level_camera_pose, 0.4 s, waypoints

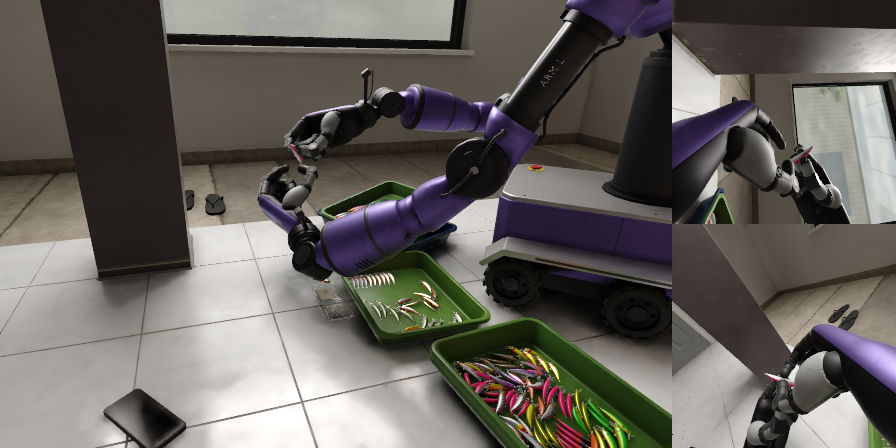R -113 313 1283, -51 47 -72, -78 12 62, 0, tips 28 65 195, 32 96 198, 11 78 112, -17 74 100, -38 72 91. L -113 352 1270, 25 -57 78, 89 -17 -42, 15, tips 30 -53 196, 30 -112 198, 11 -76 130, -17 -70 115, -37 -68 104. Camera 625, 1 39 92, 100 -2 0
R472578571449547428422512562000t500500500i500500500m500500500r500500500l500500500 L472588567525443578589483458015t500500500i500500500m500500500r500500500l500500500

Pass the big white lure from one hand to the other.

Rt500502499i500497498m500500501l501500500 L474582575522436573590484459015l500499500
